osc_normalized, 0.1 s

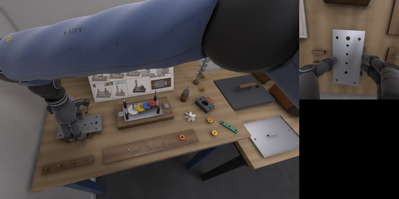R 890 172 37, 0 0 -100, -98 19 0, 68, tips 0 -45 176, 15 45 178, -15 45 178. Base. Camera 530 34 588, 53 -28 -80, -42 -91 4

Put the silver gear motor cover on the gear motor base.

[-0.020, -0.098, 0.102, 0.000, 0.000, 0.000, 0.32, 0.000, 0.018, -0.008, 0.000, -0.019, -0.006, 0.000, -0.022, -0.009, 0.000, 0.000, 0.000]
